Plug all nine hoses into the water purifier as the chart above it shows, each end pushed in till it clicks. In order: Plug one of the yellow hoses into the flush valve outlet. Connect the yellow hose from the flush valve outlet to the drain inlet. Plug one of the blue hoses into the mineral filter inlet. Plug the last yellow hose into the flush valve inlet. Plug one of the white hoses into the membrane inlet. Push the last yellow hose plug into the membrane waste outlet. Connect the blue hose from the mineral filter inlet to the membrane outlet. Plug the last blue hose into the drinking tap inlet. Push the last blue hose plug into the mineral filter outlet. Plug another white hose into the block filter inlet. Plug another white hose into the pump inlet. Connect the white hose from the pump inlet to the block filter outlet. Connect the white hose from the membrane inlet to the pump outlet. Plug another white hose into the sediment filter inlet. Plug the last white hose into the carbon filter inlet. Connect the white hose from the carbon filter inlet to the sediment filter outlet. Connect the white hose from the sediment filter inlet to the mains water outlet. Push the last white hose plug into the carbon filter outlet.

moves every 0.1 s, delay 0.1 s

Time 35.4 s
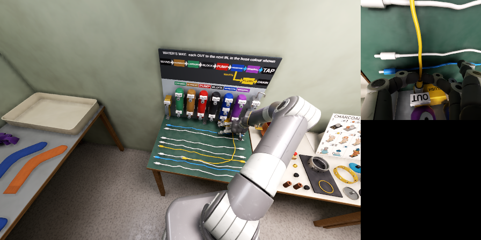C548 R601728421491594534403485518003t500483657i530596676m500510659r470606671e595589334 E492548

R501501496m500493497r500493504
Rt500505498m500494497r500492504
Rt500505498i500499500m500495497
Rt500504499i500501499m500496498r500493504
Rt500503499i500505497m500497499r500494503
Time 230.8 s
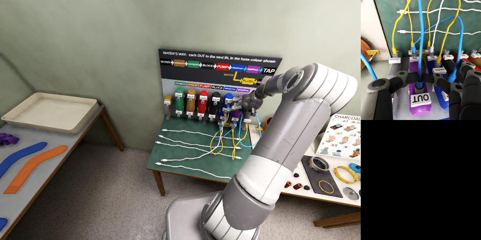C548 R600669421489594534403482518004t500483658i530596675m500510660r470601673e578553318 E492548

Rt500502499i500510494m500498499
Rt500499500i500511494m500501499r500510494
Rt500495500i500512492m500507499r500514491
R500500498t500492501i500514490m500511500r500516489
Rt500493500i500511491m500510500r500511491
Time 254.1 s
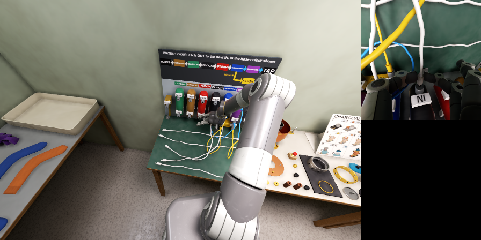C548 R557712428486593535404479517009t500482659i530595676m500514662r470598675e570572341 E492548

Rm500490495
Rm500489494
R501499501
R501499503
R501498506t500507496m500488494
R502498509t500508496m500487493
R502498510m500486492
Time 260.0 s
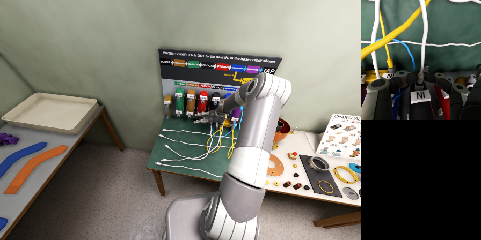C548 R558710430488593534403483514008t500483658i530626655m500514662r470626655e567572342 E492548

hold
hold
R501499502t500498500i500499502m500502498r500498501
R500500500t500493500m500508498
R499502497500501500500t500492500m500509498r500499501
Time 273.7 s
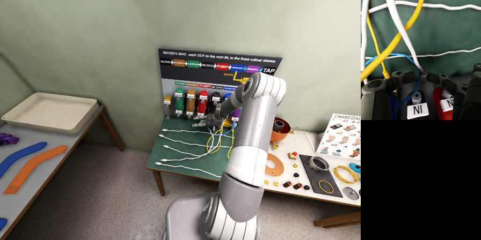C548 R555716426489593534403482518023t500476658i530624658m500522660r470624658e565572343 E492548

hold
hold
hold
R500499500
R500497500
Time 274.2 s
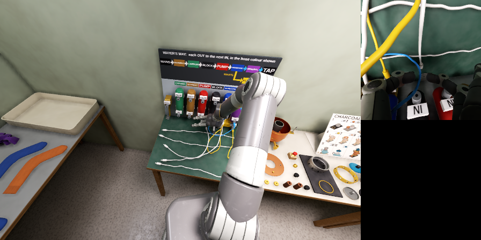C548 R555716426489593534403482518023t500476658i530625657m500522660r470625657e565572343 E492548

hold
hold
hold
hold
hold
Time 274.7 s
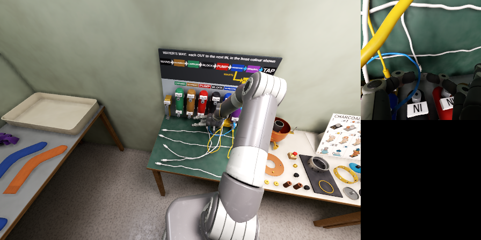C548 R555715426489593534403482518023t500476658i530625657m500522660r470625657e564571343 E492548

hold
hold
hold
hold
hold
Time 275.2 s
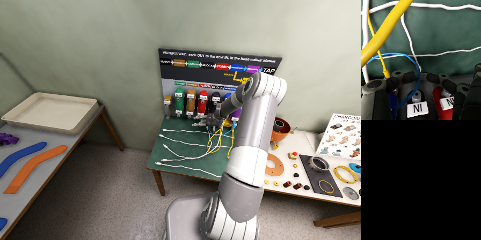C548 R555715426489593534403482518023t500476658i530625657m500522660r470625657e564571343 E492548

hold
hold
hold
R490494498498498498500
R477488496496496497500
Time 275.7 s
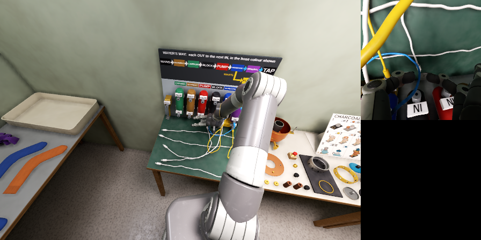C548 R555715426489593534403482518023t500476658i530625657m500522660r470625657e564571343 E492548

R465483494495493496500
R460484490494491496500
R459492487496488497500
R459502484498485499500
R459506482498483500500
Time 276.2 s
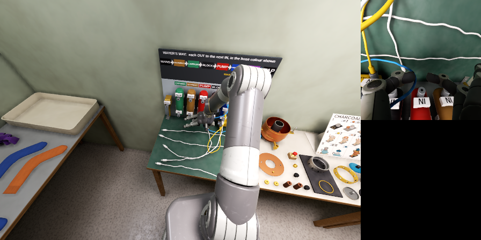C548 R537708421490596525401489504024t500475658i530625657m500522660r470625657e550565342 E492548

R457507482498482500500
R451509481498482500500t500508498
R443512479498482501500t500514496
R437516477497481502500t500521496e482508508
R431521475495479502500t500528497e481513512
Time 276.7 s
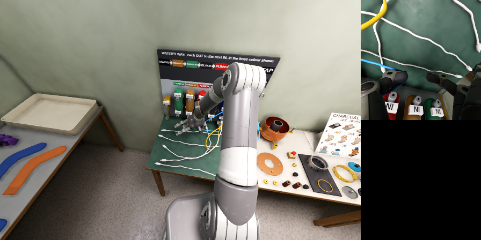C548 R520709414487597521403492475043t500456659i530625657m500522660r470625657e543563342 E492548

R423525473494478502500t500537496
R500502505500503500500t500541495m500506500 B500500500
R509503510t500553493
R486514501t500543490m500505500
Rt500530489
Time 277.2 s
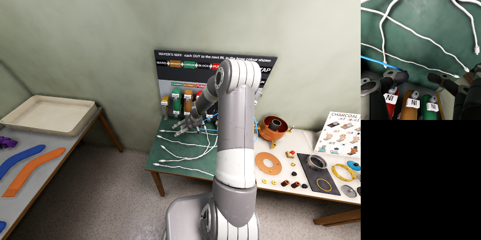C548 R517706412489596524404497472041t500462660i530625657m500526660r470625657e536560340 E492548

hold
R480512497t500529489
R477510496
R479509495
R480510496
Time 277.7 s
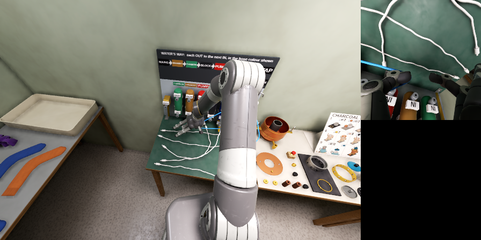C548 R521706413489597524404496471039t500466658i530625657m500529660r470625657e542559340 E492548

R479510497t500526491
R479509497
R480508496
R481509496t500525491
R481509496
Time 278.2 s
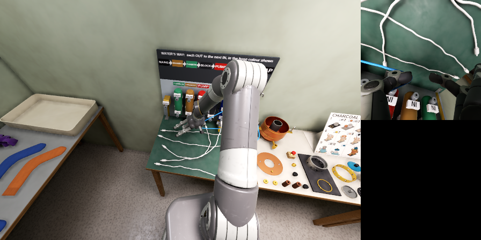C548 R521706413489597523404496471037t500469657i530625657m500529660r470625657e542559340 E492548

R481508497
R484508496t500523492
R487507496
R492506496
R496505496t500519493
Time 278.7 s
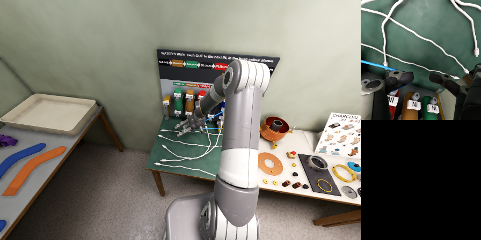C548 R523705412488597523405495470033t500473657i530625657m500529660r470625657e544559339 E492548

R500505497t500517494
R502503497t500513495
R502503498t500509497
R501502498t500505498
R500502499t500501500
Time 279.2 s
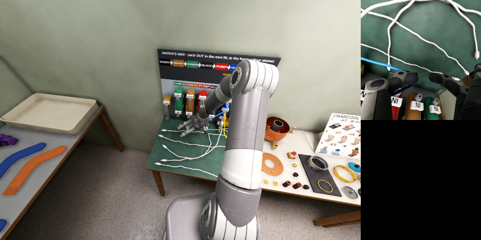C548 R528705411487597522405494469023t500482654i530625657m500529660r470625657e550559338 E492548

Rt500499501
Rt500496502
Rt500495502
Rt500494502
R497502500t500494501
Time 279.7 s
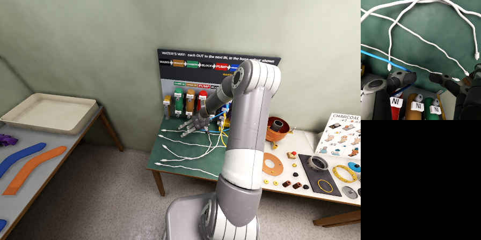C548 R529705411487597521405494468028t500478656i530625657m500529660r470625657e551559338 E492548

Rt500495501
Rt500496501
Rt500497501
hold
hold
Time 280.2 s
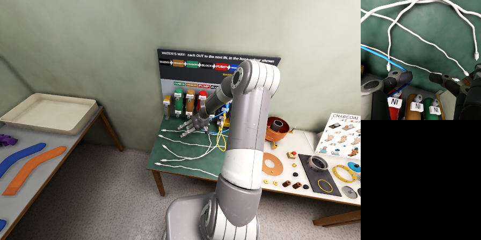C548 R528705410487597521405494468036t500469658i530625657m500529660r470625657e551560338 E492548

hold
hold
hold
R503500499t500503499m500498499r500499500
R507499497t500506498i500496504m500493497r500497503
R510498494t500503499i500499501m500497499r500499500
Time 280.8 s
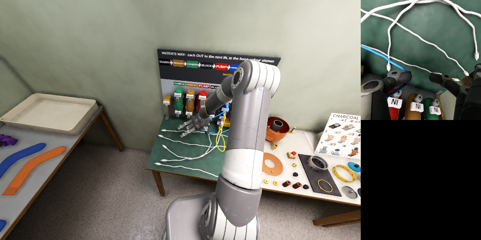C548 R529705410487597521405494468037t500468658i530625657m500528660r470624657e552560338 E492548

R510498491t500506498i500496504m500493497r500495504
R507496488t500500501i500501499m500502502r500501499
R503494487r500503497
R501494486i500503497r500503497
R499493487r500505496
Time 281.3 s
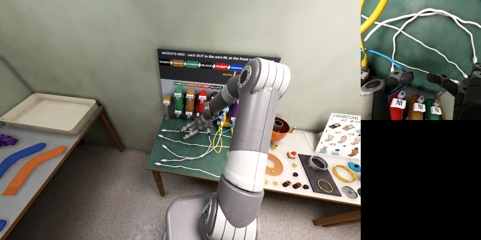C548 R533703405487597521406494468029t500472657i530623659m500525659r470620662e555556334 E492548

R498491489r500508493
R497490490
R497491493r500504496
R498494495
R499497498
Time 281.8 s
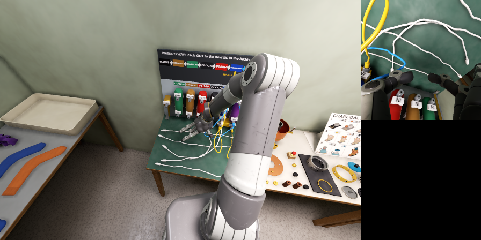C548 R531699399487597521405494468031t500471658i530624657m500526660r470625657e554551329 E492548

hold
hold
hold
hold
hold
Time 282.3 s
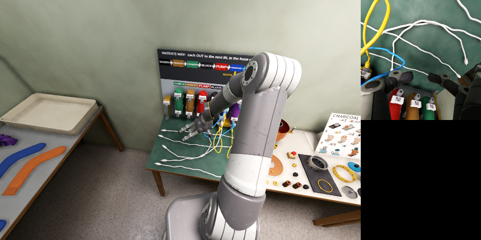C548 R531698399487597521405494468032t500471658i530624657m500526660r470625657e554551328 E492548

hold
hold
hold
hold
hold
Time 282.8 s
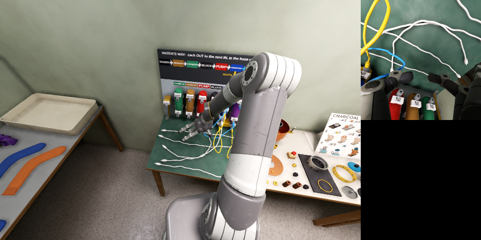C548 R531698399487597521406494468032t500471658i530624657m500526660r470625657e554551328 E492548

R500499500500505500500t500496500m500505500
R500499499500510500500
R499499498501513499500
R499499498501516499500m500501500
R498498499501517499500
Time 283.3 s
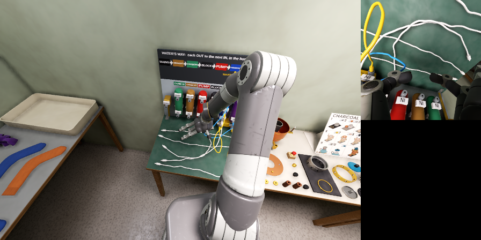C548 R531698398490597523402494480039t500468658i530624657m500530660r470625657e549549328 E492548

R499499499501518499500
R499499498501518499500
R499498498501517499500
R499498499501517498500
R499499499501518498500
